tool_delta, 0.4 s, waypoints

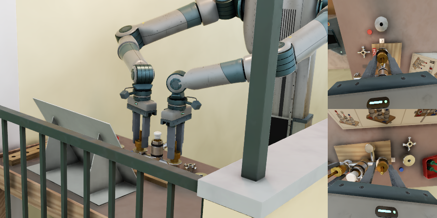R -61 612 1747, 0 100 -1, -59 0 81, 48. L 64 611 1640, 0 100 0, -56 0 -83, 39. Base. Camera 701, 1 26 96, 100 -4 0

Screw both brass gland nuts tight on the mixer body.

R500500499500499448478 L501500500500500618486 B500500500
